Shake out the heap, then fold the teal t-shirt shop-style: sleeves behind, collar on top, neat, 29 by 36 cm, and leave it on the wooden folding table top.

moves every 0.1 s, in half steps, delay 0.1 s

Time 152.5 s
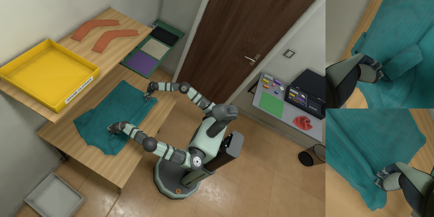C556 R541846488545586475425552542000t512540602i518548605m503548605r490543602e598765467 L474843400518597484574476438000t510459601i518451605m503451605r490457602e536764352

R501506499 L497516503
hold
R504498499500500500500 L504498499
L506498497
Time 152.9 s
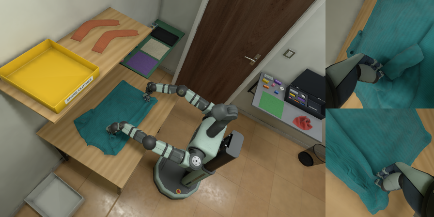C556 R540848488547584474427554541000t512540602i518548605m503547605r490543602e595769464 L472848401519596482573474437000t510459601i518451605m503451605r490457602e536770356

hold
hold
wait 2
R506498497 L506498497
hold
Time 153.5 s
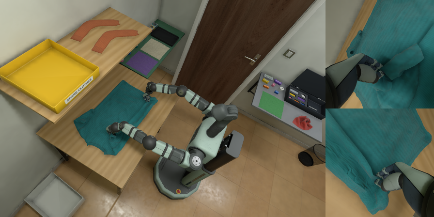C556 R540848488548584474427554541000t512540602i518548605m503547605r490543602e595770464 L473848401519597482573474437000t510459601i518451605m503451605r490457602e536770356

R507498499
hold
hold
hold
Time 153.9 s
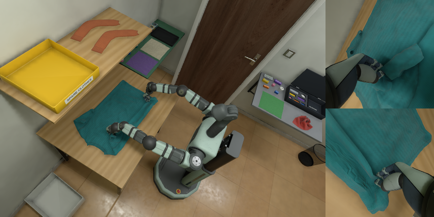C556 R540848488548584474427554541000t512540602i518548605m503547605r490543602e595769464 L473848401519597482573474437000t510459601i518451605m503451605r490457602e536769356

hold
R500500500 L501498499
R497500503 L500498500
R494502508500502500500 L497500503503500500500
R490502510e480550472 L496500504
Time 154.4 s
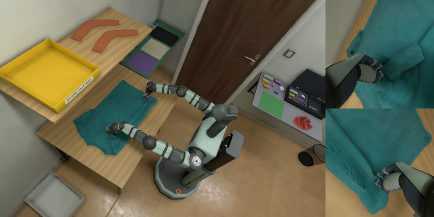C556 R539848488548584474427554541000t512540602i518548605m503547605r490543602e595771463 L472848401519597482573474437000t510459601i518451605m503451605r490457602e537770357

R488502511e483554472 L494498503501500501500
R488500508e490550477 L494498503
R493498507 L497500503501500501500
R496498504 L500498503
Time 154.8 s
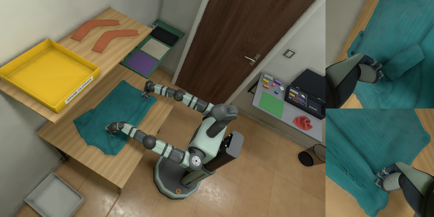C556 R536849491547584473427555542000t512540602i518548605m503547605r490543602e592779458 L470848403519597483573475436000t510459601i518451605m503451605r490457602e537773359

L501498499
hold
hold
hold
